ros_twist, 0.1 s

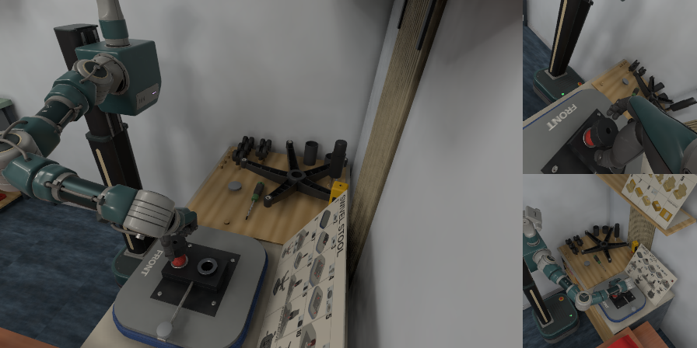R 426 -422 879, 1 1 -100, -20 98 0, 67, tips 15 6 124, 24 87 126, 6 88 126, -10 40 66, -21 39 60. Base. Camera 741 -842 1429, -20 80 -57, 97 25 2

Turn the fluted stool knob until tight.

twist: {linear: {x: 0.000, y: 0.000, z: 0.000}, angular: {x: 0.07, y: -0.02, z: 1.71}}
gripper: {position: 0.066}
thumb: {thumb_x: 0.000, thumb_y: 0.000, thumb_z: 0.000}
index: {index_x: 0.000, index_y: 0.000, index_z: 0.000}
middle: {middle_x: 0.000, middle_y: 0.000, middle_z: 0.000}
ring: {ring_x: 0.000, ring_y: 0.000, ring_z: 0.000}
little: {little_x: 0.000, little_y: 0.000, little_z: 0.000}
cmd_vel: {linear: {x: 0.000, y: 0.000}, angular: {z: 0.00}}
